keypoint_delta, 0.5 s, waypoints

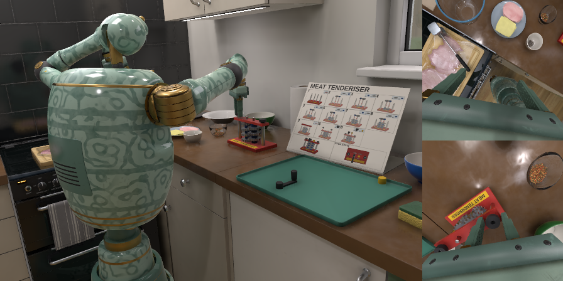R 100 315 1526, 0 100 1, -22 -1 98, 37. L -391 162 1542, 18 96 23, 78 0 -62, 110. Base. Camera 446, -2 27 96, 100 6 0

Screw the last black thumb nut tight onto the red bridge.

R502500499542500540458500460 L500500500 B500500500
